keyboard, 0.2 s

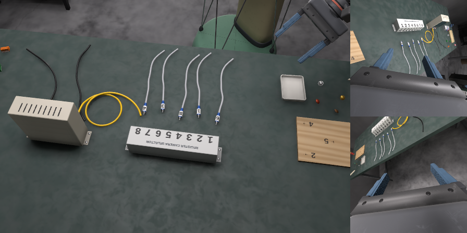R -205 689 1189, 4 61 -79, -94 29 18, 110. L 280 636 591, -70 64 -31, -66 -43 61, 78. Camera 901, -2 86 52, 100 3 0

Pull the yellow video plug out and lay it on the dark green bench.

L> a20 f29 s6 i2 q4 j5 x8
